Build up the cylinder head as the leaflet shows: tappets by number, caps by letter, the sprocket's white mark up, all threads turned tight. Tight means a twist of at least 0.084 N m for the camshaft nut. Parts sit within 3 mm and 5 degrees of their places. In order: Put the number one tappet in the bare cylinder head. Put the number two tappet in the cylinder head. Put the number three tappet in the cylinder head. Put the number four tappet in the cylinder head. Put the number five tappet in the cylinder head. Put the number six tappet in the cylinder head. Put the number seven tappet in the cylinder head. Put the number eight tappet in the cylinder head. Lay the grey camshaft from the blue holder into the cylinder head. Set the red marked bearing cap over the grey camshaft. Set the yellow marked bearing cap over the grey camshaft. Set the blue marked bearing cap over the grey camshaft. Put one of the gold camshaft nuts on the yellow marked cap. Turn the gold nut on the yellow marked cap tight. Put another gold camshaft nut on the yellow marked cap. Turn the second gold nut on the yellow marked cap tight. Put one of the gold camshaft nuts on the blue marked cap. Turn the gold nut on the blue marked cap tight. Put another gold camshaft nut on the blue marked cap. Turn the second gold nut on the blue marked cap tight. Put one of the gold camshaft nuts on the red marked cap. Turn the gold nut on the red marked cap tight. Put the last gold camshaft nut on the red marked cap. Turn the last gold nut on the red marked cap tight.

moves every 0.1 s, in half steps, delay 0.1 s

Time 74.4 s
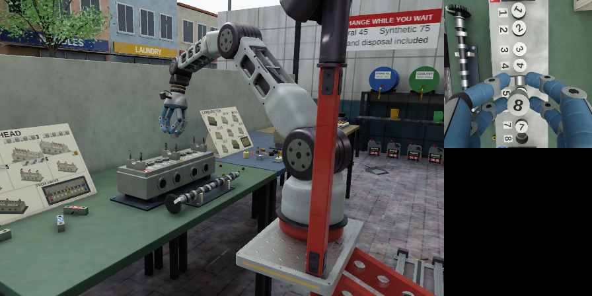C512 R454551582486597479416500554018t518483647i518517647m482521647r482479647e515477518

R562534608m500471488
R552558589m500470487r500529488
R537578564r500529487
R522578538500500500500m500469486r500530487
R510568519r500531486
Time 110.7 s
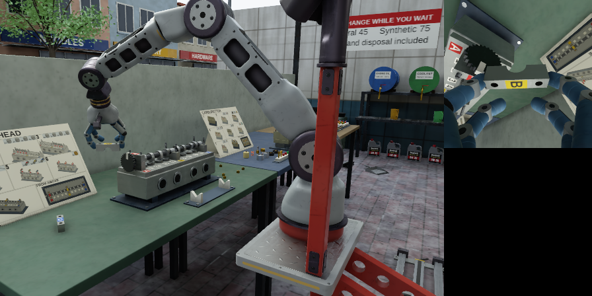C512 R408553530497588548400499496071t518455646i518542647m482525645r482475645e494462472

R589488601500538498500
R588490603500538500500
R588488603500538500500
R589490601500538500500
R589494601500538500500
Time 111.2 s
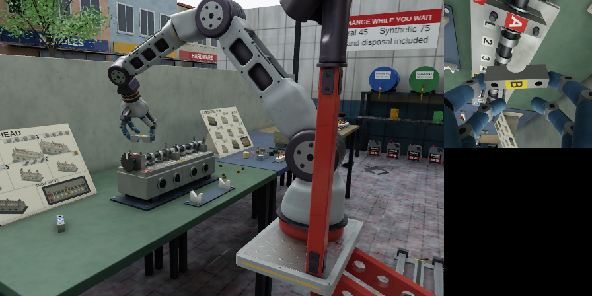C512 R431550556513588546404500528071t518455646i518542647m482525645r482475645e501462484

R585502596502536498500
R574514589502532498500
R555524566500524500500
R537532542500516500500
R516528518
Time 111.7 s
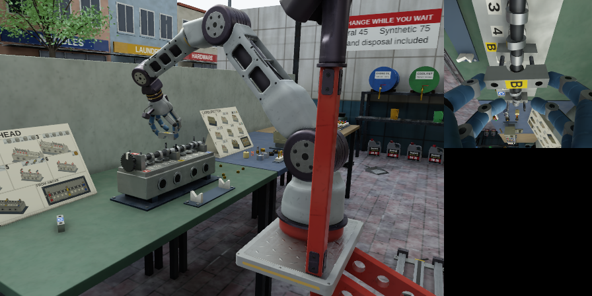C512 R450553577525588540415500553071t518455646i518542647m482525645r482475645e503466495

R505514506
hold
hold
R498500502500502502500
R496502504
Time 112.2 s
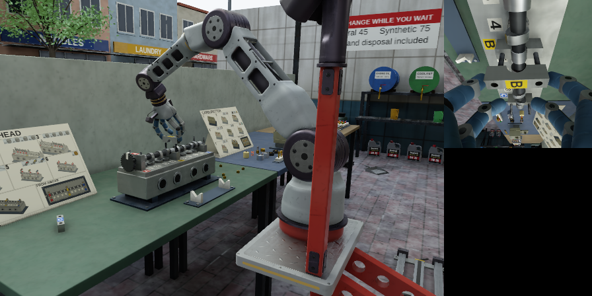C512 R451555578526588540416500555071t518455646i518542647m482525645r482475645e503467496

hold
R498504502
R500504500
R500508500
R500510500
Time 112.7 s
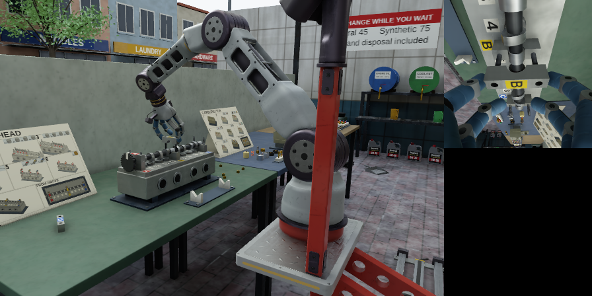C512 R451556579526588540417499555071t518455646i518542647m482525645r482475645e502467497

R500516500
R500520500
R500524500t500506500i500490499
R500526500t500502500i500497500
R500524500t500499500i500501500
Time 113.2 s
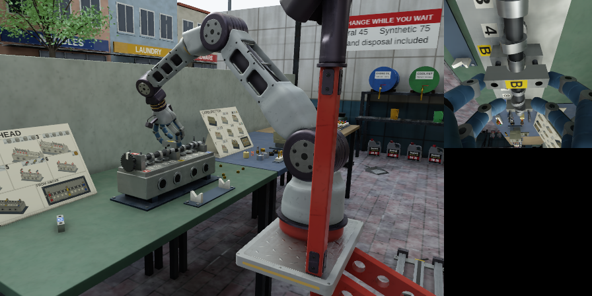C512 R451562579526588540416499555072t518455647i518543647m482525645r482475645e501469498

R500518500m500501500r500499500
R500512500t500499500i500501500m500502500r500498500
R500506500t500499500
Rt500497500i500503500m500504500r500496500
Rt500494500i500506500m500510501r500490501
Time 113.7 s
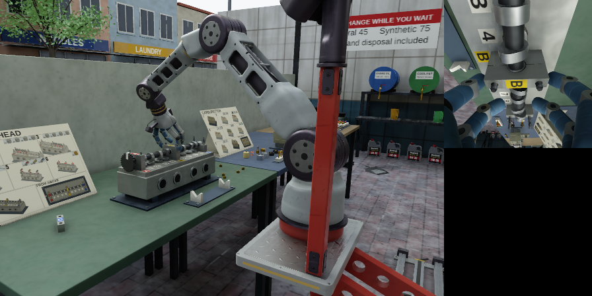C512 R451565579526588540416499555076t518452647i518545647m482527645r482473645e500470498

Rt500491500i500509500m500517501r500483501
Rt500491500i500510500m500521501r500478502
Rt500495500i500506500m500518501r500482501
Rt500499500
Rt500501500i500499500r500495500
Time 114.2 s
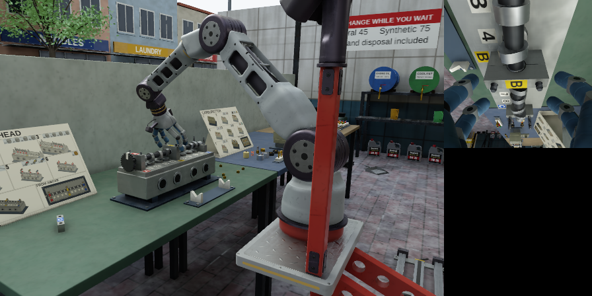C512 R451565579526588540416499555096t518443647i518555647m482551647r482449647e500470498

R495484494500502500500t500502500i500498500
R491462487498502502500t500503500
R472452465496506502500t500503500
R453460441492510505500
R431474415491512507500
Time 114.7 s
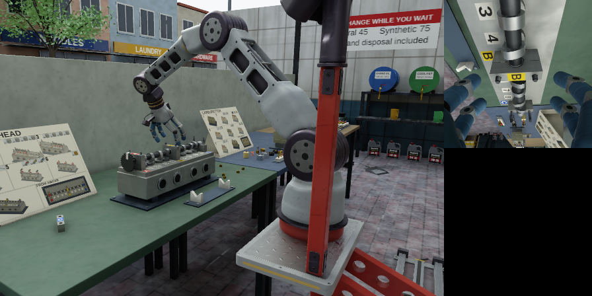C512 R445557572526589537419499558091t518446647i518553647m482552647r482448647e500468495

R423484402489514509500
R416496394487516509500
R416502392487516509500
R416504392487516509500
R416506392487516511500
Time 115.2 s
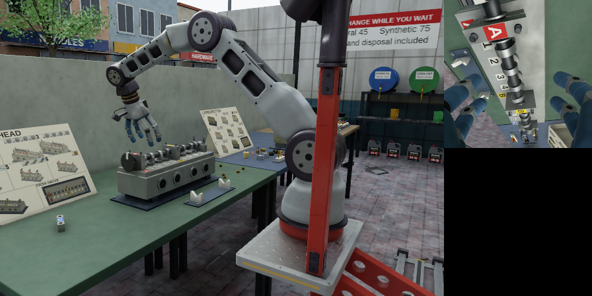C512 R425556546522594524427499568091t518446647i518553647m482552647r482448647e491471486

R416506392487516511500
R416504392489516511500
R416506392489516511500
R416504392489516513500
R416504392489516513500
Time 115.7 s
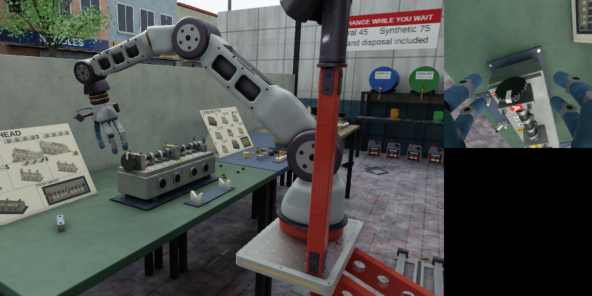C512 R404557518515598513437500578091t518446647i518553647m482552647r482448647e481477478

R416504392489516513500
R418510394490516515500
R418518394490516515500
R423534400491516513500
R430556411493514511500
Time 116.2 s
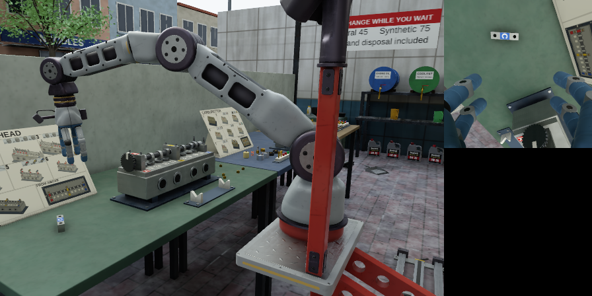C512 R383561491505600503449500586091t518446647i518553647m482552647r482448647e472486469

R447584433495510509500
R465606455495506509500
R481620476
R493620491
R498608500
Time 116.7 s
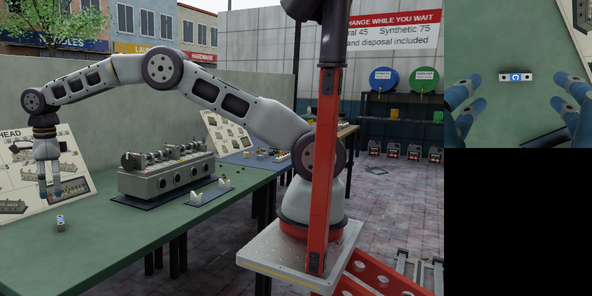C512 R374586480500600500453500589091t518446647i518553647m482552647r482448647e464497465

R502582502
R502548502
R500522500
hold
hold
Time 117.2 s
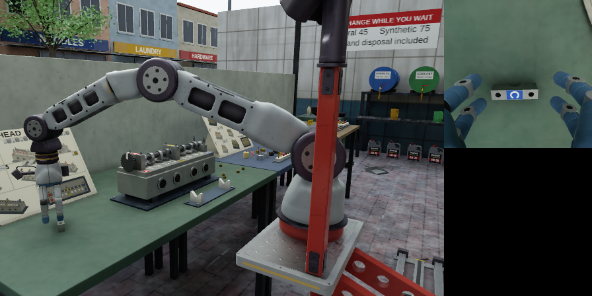C512 R375598481500600500453500588091t518446647i518553647m482552647r482448647e462502466

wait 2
R506518495
R509534491t500502500r500501500
R507542491t500505500i500496500m500497500r500504500
R502534496t500508500i500492500m500493500r500508500
R500522500t500510500i500489500m500490500r500510500
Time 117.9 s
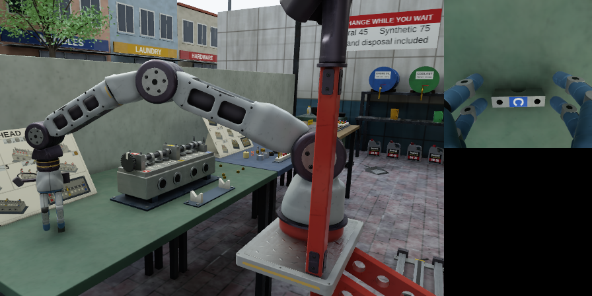C512 R376605479500600500453500588083t518451647i518550647m482550647r482451647e461504465

Rt500509500i500489500m500489500r500511500
Rt500506500i500489500m500489500r500510500
Rt500504500i500495500m500502500r500499500
Rt500504500i500496500
Rt500500499m500500499r500501499
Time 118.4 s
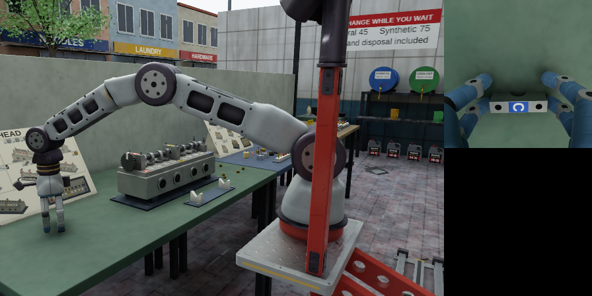C512 R376606479500600500453500588060t518462647i518538647m482546647r482455647e461504465

Rt500503500i500493499m500492499r500507499
Rt500506499i500489498m500487499r500513499
Ri500490498
Rm500488499
R500480500
R500454500t500497501i500509502m500491500r500508500
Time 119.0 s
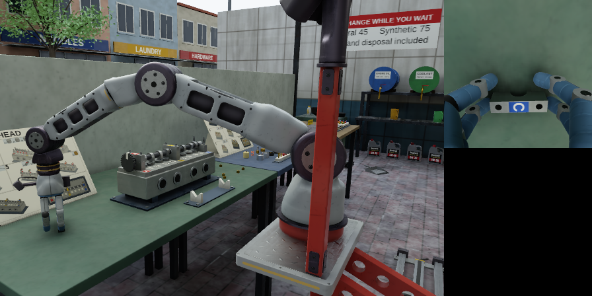C512 R376606479500600500453500588043t518468645i518527645m482544647r482457646e461504465

R500418500m500489500r500510500
R500394500t500497501m500488500r500511500
R500370500m500486499r500513499
R500360500m500485499r500515499
R509364511m500483499r500516499
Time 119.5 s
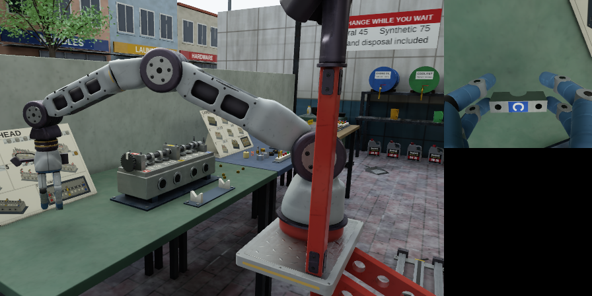C512 R376582479499600500453500588055t518464647i518535647m482544647r482456647e467492464

R521374528500498498500m500482498r500517499
R540398556500494498500m500481498r500519498
R557422580500490500500m500480497r500520498
R573454601500488500500m500478497r500522497
R582476610500488500500m500477497r500523497
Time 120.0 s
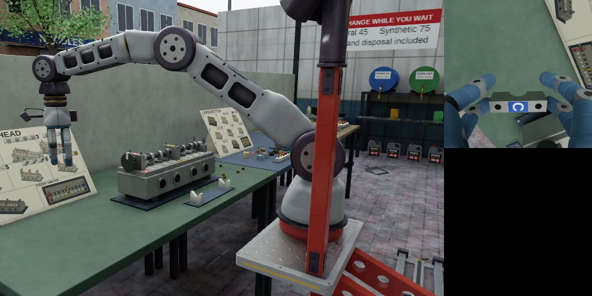C512 R385555492499600500449500586055t518464647i518536647m482543647r482456647e478478470

R585492614500488498500m500476496r500525497
R585496616500488498500m500475496r500526496
R585500616500486500500m500474495r500527495
R585500616500486500500m500472495r500528495
R585500616502488500500m500471494r500530494
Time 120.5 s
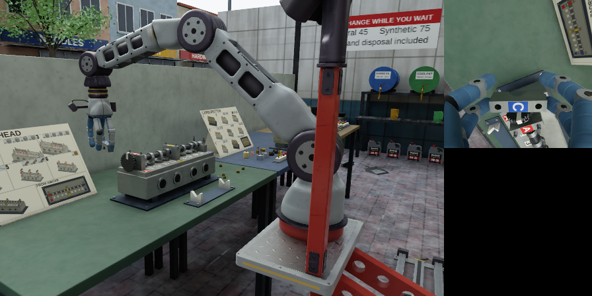C512 R406553521499600499440500580055t518464647i518536647m482543647r482457647e491469483

R585502618502488498500m500470494r500531494
R585498616500486500500m500469493r500532493
R585500616500486500500m500468493r500533493
R585500616500488500500m500467492r500534492
R585500616502488498500m500465492r500535492
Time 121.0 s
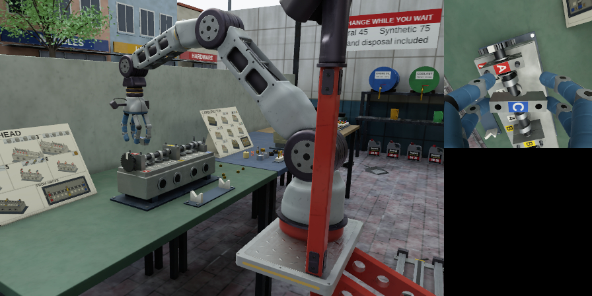C512 R427553550499600500431500572055t518464647i518536647m482543647r482457647e501467495

R583500616502488498500m500464491r500537491
R583498616502486500500m500463491r500538491
R583500618500486500500m500462490r500539490
R585500618500486500500m500461489r500540489
R585502616500488500500m500460489r500541489
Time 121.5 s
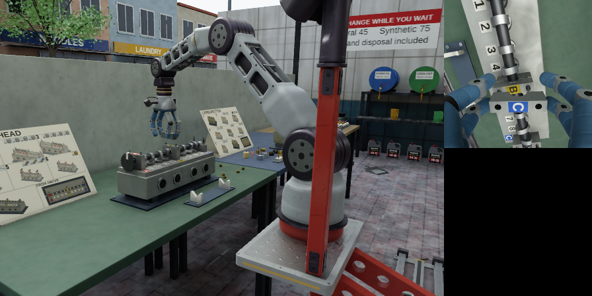C512 R448553579500600500423500564055t518464647i518536647m482543647r482457647e509473510

R585502616500488500500r500542488
R578504610502488500500m500459488r500543488
R573508601502488500500m500458488
R557512578502492500500m500457488r500544487
R540520556500494500500m500456487
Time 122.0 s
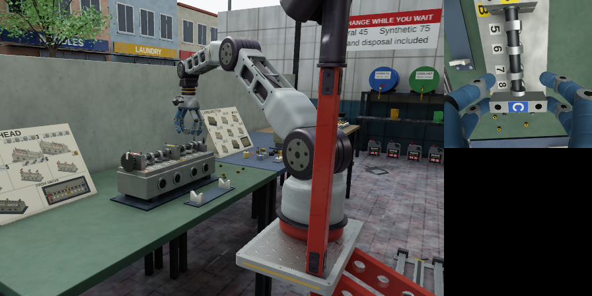C512 R468555607499600500417500556055t518464647i518536647m482542647r482457647e516485526

R521514530
R509508513
hold
hold
hold
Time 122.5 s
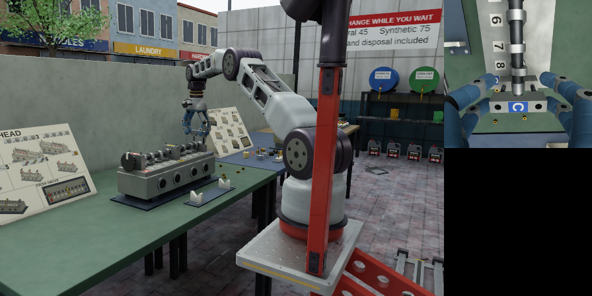C512 R472557612499600500416500554055t518464647i518536647m482542647r482457647e517488529

hold
R500502500500500498500
hold
R500506500
R500506500
R500510500
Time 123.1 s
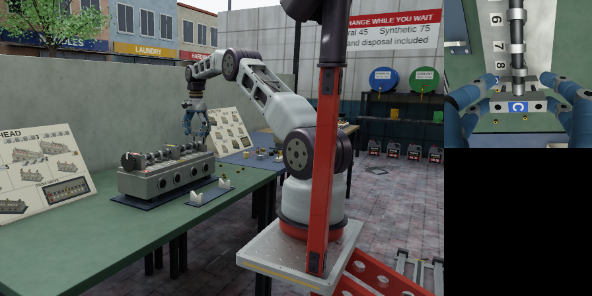C512 R472558612500600500416500554055t518464647i518536647m482542647r482457647e517489529

R500514500
R500520500
R500526500t500496500i500504500m500459489r500541489
R500526500t500492500i500508500m500462490r500538490
R500524500t500490500i500511500m500465492r500535492
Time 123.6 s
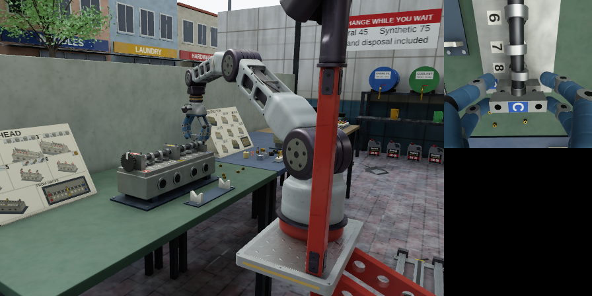C512 R472563612500600500416501554062t518461647i518539647m482542647r482457647e516490529

R500520500t500489500i500512500m500469494r500531494
R500514500t500490500i500511500m500473496r500527496
Rt500493500m500475496r500526496
Rm500477497r500524497
Rm500479497r500522497
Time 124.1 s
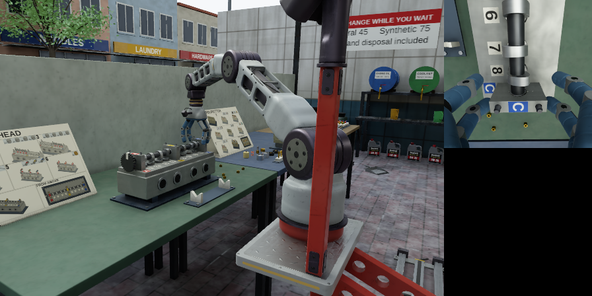C512 R472566612500600500416500554089t518447647i518553647m482543647r482456647e516490530

Rm500481498r500520498
Rm500482498r500518498
Rm500484499r500517499
Rm500486499r500515499
Rm500488499r500513499
Rm500490499r500511499
Rm500492499r500509499
Rm500493500r500508500
Rm500495500r500506500
Rm500496500r500504500
Rm500498500r500502500
Rm500499500r500501500
Rm500501500r500499500
Rm500502500r500498500
Rm500504500r500496500
Rm500505499r500495499
Rm500506499r500494499
hold
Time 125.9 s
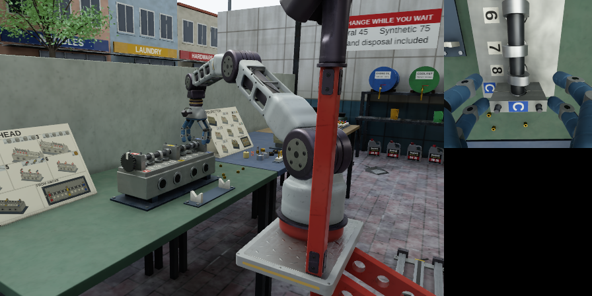C512 R472566612500600500416500554089t518447647i518553647m482550647r482450647e516490530

R500496500m500503500r500497500
R500478500r500498500
R500460500
R500444498
R500446500
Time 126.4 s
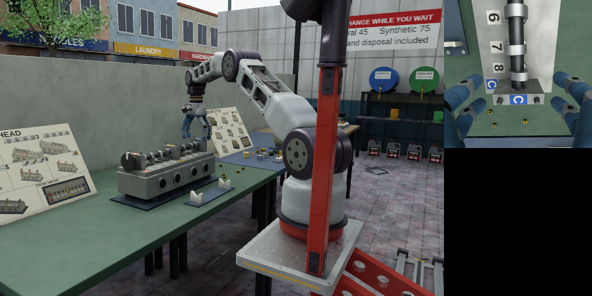C512 R472560612500600500416500554089t518447647i518553647m482553647r482447647e516489529

R500464500
hold
hold
R500500500
B500494500
B500482500
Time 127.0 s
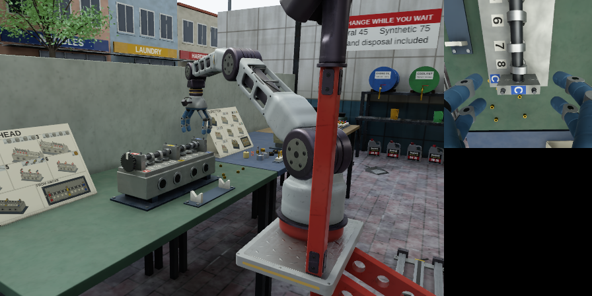C512 R472555612500600500416500554089t518447647i518553647m482553647r482447647e517489529

B500468500
B500456499
B500446499
B500438499
B500433499
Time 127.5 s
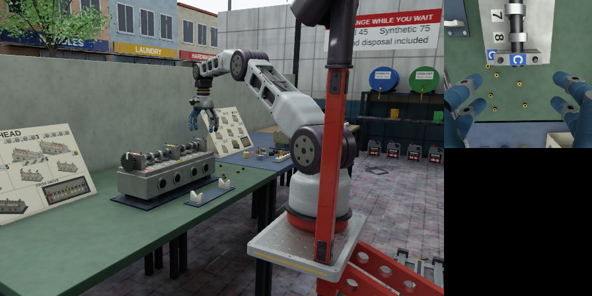C512 R483555629500600500416500554089t518447647i518553647m482553647r482447647e529489548

B500431499
B500430499
B500432500
B501437500
B501444499
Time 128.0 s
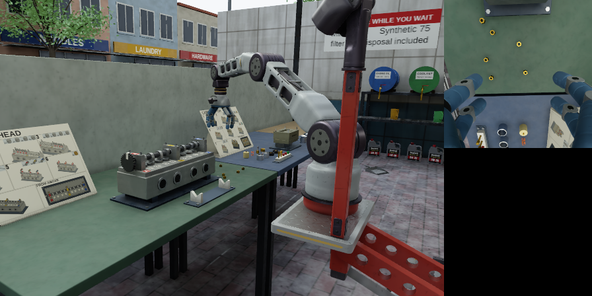C512 R502555658500600500416500554089t518447647i518553647m482553647r482447647e548489577

B500453499
B500464499
B500476500
hold
hold
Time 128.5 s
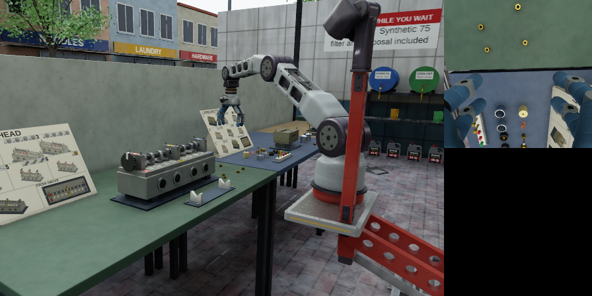C512 R513555675500600500416500555089t518447647i518553647m482553647r482447647e557489591

hold
hold
hold
R499506486500510500500
R499512470500520500500t500502500m500498500r500502500
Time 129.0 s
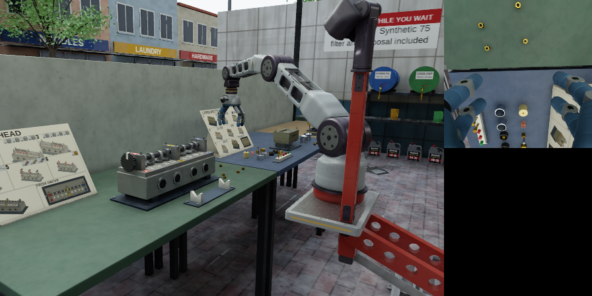C512 R513555674500600500416500555089t518447647i518553647m482553647r482447647e557488590

R497522452502528500500t500506500i500496500m500495500r500505500
R496530446502534498500t500509500i500493500m500491500r500509500
R494536442502538498500t500510500i500490500m500489500r500511500
R496538442502538498500t500508500i500489500m500488500r500512500
R498538442502536498500i500489500m500488500r500512500
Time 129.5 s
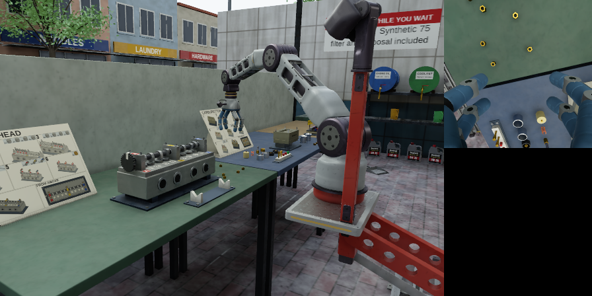C512 R512562662501600501435500576072t518457647i518545647m482544647r482457646e557476581

R496538442500536498500t500504500i500489500m500488500r500512500
R496540444500538500500t500505500i500489500m500488500r500512500
R496540444502538500500t500508500i500488500m500488500r500512500
R496540444502536498500t500510500i500488500m500488500r500512500
R496540444500536498500t500511500i500488499m500495500r500505500
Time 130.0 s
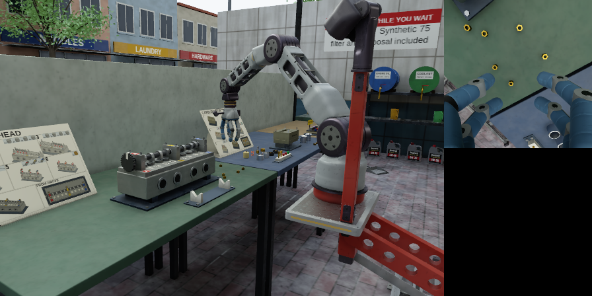C512 R511572648503600501462500593047t518466647i518529647m482526647r482474647e557470574

R496538444500536498500t500511500i500494500m500495500r500505500
R496538444500536498500t500502499i500497499
R496540444500536498500t500504499i500493498m500491498r500509498
R496540444500536498500t500502500i500498500m500499500r500501500
R496540444500536498500t500504500
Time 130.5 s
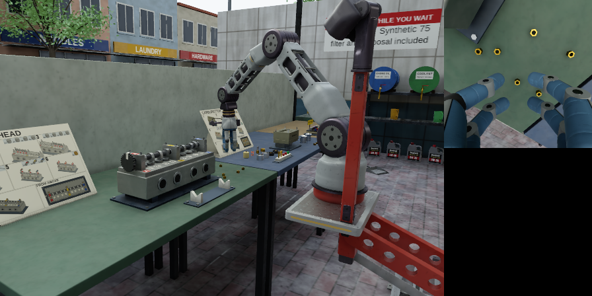C512 R510582634504600500493500600026t518477646i518518646m482517646r482483646e554467570

R496540446500536498500t500501501m500502501r500498501
R496542446500536498500t500502500i500495499m500495499r500504499
R496542446500536498500t500501500i500501500m500501500r500499500
R496544446500536498500t500502500i500501500m500501500r500499500
R496544448500534498500
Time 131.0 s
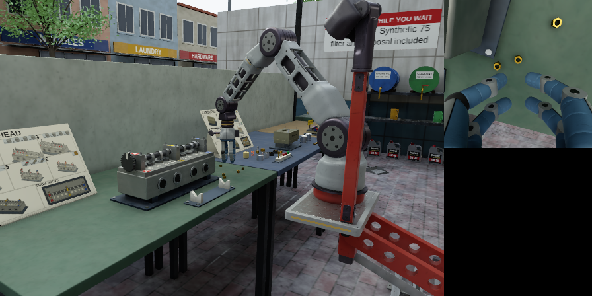C512 R509592620506600499524500597021t518480647i518517646m482517646r482483646e551467567

R497544456500528498500
R498540466500522500500
R498526480500512500500
hold
hold
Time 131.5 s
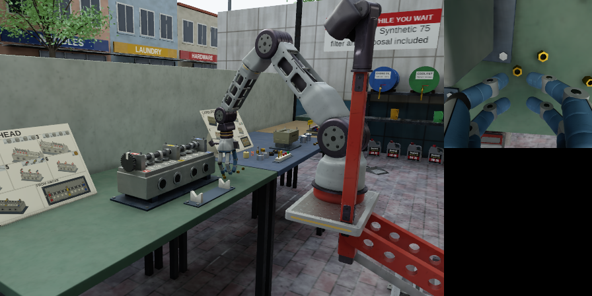C512 R509601612507600497542500591022t518481647i518519646m482519646r482481646e548469566

hold
hold
R500514502500502500500
R498528502t500502500i500499500m500499500r500501500
R498534502t500505500i500495500m500496500r500504500
R500526500t500505500
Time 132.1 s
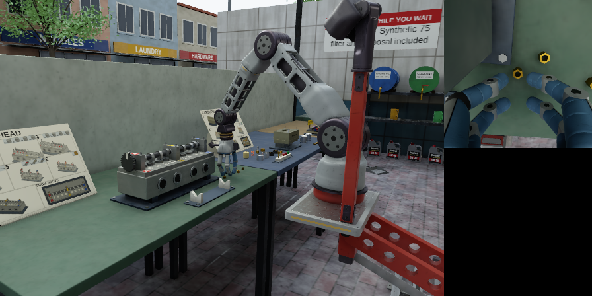C512 R508605612507600497543500590020t518482647i518518646m482518646r482482646e546471568

R500514500t500505500i500495500m500496500r500504500
R500506500t500505500i500495500m500496500r500504500
Rm500496500r500504500
Rt500501500i500498500m500499500r500501500
Rt500507497i500490496m500492497r500508497
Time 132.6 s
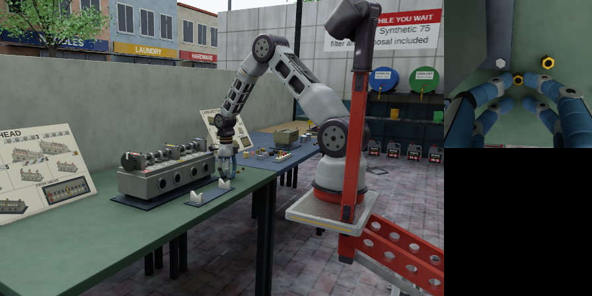C512 R508607612506600497543500590010t518488647i518514647m482512646r482488646e546472569

R500488500t500512494i500482492m500485493r500515493
R500464500t500514493i500480490m500483492r500517492
R500430500t500514494i500479491m500487494r500513494
R500400500
R494382497498486500500t500514494i500479490
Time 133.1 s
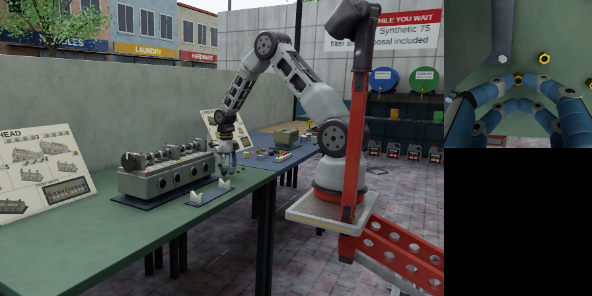C512 R508598612506600497543500590007t518489646i518512646m482506644r482494643e550466564

R485378490498464500500i500480491
R474394479500438500500
R463414472500418500500t500513494i500481491m500490495r500510495
R456440466500402500500t500512495i500482492
R452458465498392500500m500491496r500509496
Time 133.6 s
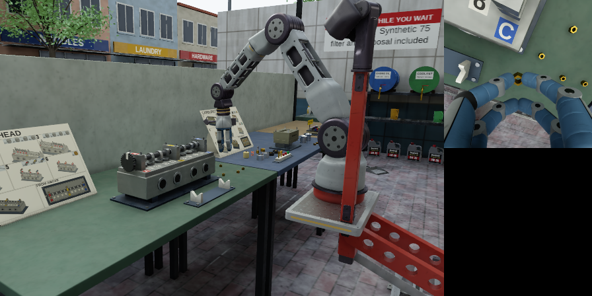C512 R502572608507600500498500600007t518489646i518512647m482506644r482494644e555456552

R452470463498388500500
R452480465500388500500
R452484463500388500500i500483493
R452488463500386500500t500512495m500492496r500508496
R452486463498386500500i500484493
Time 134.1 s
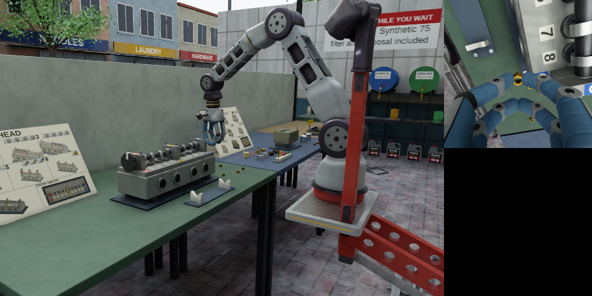C512 R490565599504600506417500555008t518489647i518512647m482506644r482494644e552454545

R452486463498388500500
R452486463498388500500
R452486465500386502500
R452486465500386502500
R452486465500388502500
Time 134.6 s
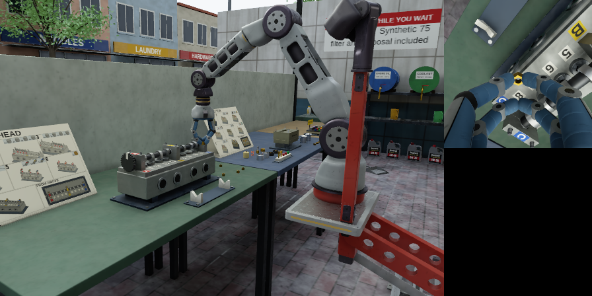C512 R478562589497600506408500462008t518489647i518512647m482506644r482494644e550454540

R452486465498388500500t500511496i500484493m500493497r500507497
R452486465498386500500
R450486465500386500500
R452486465500386502500t500510495i500485493
R450488465500386502500t500510496i500486494m500494498r500505498
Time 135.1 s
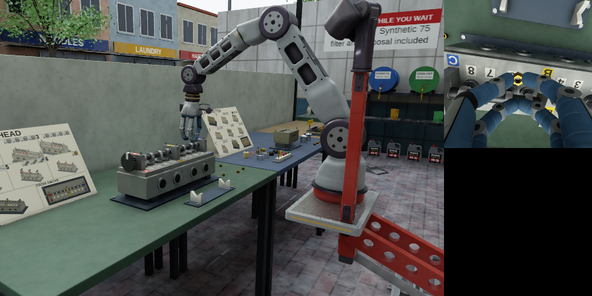C512 R466558580493600501480500402008t518489647i518512647m482506644r482494644e545456538

R452490465500388500500t500509496i500487495m500495498
R452494465500394500500
R459496470500404500500m500495498r500505498
R467502475498422500500r500504498
R476508482498444500500t500508496i500488495m500496498
